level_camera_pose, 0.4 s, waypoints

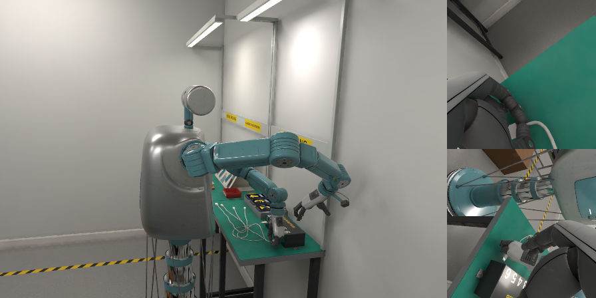R 370 493 1190, 27 82 51, -96 23 14, 96, tips 15 -12 123, 21 106 124, 4 106 125. L 234 688 1334, -20 91 37, -30 -42 86, 0, tips 17 -39 106, 20 -53 108, 6 -45 64. Base. Camera 706, 0 19 98, 100 -2 0
R592623548527582551404523514096t500500500i500500500m500500500 L558672584480591537470458586000t500500500i500500500m500500500 B500500500

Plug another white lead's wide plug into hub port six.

L559671583479592532462462584000t502490495i501510494
